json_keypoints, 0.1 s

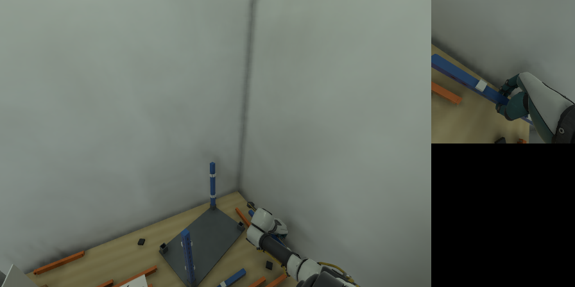R 262 -623 69, 0 0 -100, -26 -97 0, 15, tips 15 31 124, 24 60 125, 7 61 125, -10 41 58, -21 38 54. Base. Head -42 28. Camera 57 -68 852, 65 -59 -47, -67 -74 0
{"arm": {"points": [262.3, -622.8, 189.0, 266.4, -606.3, 69.0, 257.5, -639.8, 69.1], "thumb": [15.0, 31.0, 123.9], "index": [23.6, 60.4, 125.2], "middle": [6.7, 60.9, 124.6], "ring": [-9.8, 40.9, 57.9], "little": [-20.6, 37.8, 54.0]}, "base": [0.0, 0.0, 0.000], "head": [-0.740, 0.486]}

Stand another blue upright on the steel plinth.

{"arm": {"points": [270.5, -617.7, 195.7, 270.1, -610.2, 75.5, 265.9, -630.3, 76.0], "thumb": [17.0, 51.1, 117.1], "index": [21.8, 49.7, 121.2], "middle": [5.5, 52.5, 121.1], "ring": [-10.0, 41.1, 57.3], "little": [-20.3, 37.7, 54.6]}, "base": [-0.1, 0.1, 0.000]}
